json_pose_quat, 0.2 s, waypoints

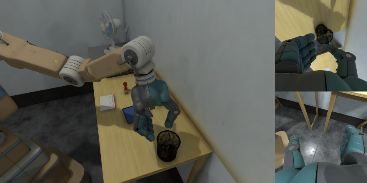R 613 -327 -18, 38 65 -66, 88 -48 3, 156, tips 0 -96 181, 43 93 184, 14 93 184, -14 93 184, -43 93 184. L 761 320 189, 28 -3 -96, 83 51 22, 40, tips 0 35 180, 43 -31 184, 14 -31 184, -14 -31 184, -43 -31 184. Camera 872 -4 614, -39 67 -63, 88 48 -4
{"right": {"position": [0.613, -0.327, -0.018], "rotation": [0.200, -0.780, -0.470, -0.361], "gripper": 0.156, "thumb": [0.000, -0.096, 0.181], "index": [0.043, 0.093, 0.184], "middle": [0.014, 0.093, 0.184], "ring": [-0.014, 0.093, 0.184], "little": [-0.043, 0.093, 0.184]}, "left": {"position": [0.761, 0.320, 0.189], "rotation": [0.130, 0.491, 0.860, 0.057], "gripper": 0.040, "thumb": [0.000, 0.035, 0.180], "index": [0.043, -0.031, 0.184], "middle": [0.014, -0.031, 0.184], "ring": [-0.014, -0.031, 0.184], "little": [-0.043, -0.031, 0.184]}}

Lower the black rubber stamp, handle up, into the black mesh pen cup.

{"right": {"rotation": [0.199, -0.780, -0.470, -0.362]}, "left": {"position": [0.732, 0.317, 0.210], "rotation": [0.130, 0.489, 0.859, 0.075], "middle": [0.014, -0.032, 0.184], "ring": [-0.014, -0.032, 0.184]}}
